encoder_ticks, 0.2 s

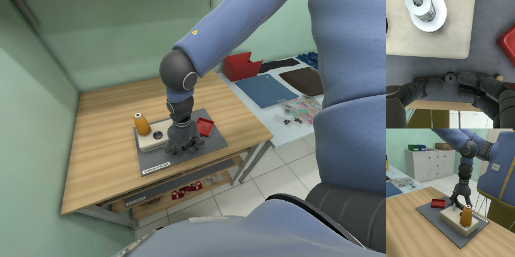R joints 118 22 -116 143 -61 4 -71, 442 -57 16, 0 0 -100, 14 -99 0, 21, tips 0 -22 159, 15 21 160, -15 21 160. Torso joints 516. Camera 130 -21 546, 61 -14 -78, -23 -97 0
3395,2299,728,3680,1355,2099,1237,21,0,-22,159,15,21,160,-15,21,160,516

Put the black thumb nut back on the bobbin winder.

3391,2297,726,3679,1354,2091,1236,14,0,-20,159,15,16,160,-15,16,160,516
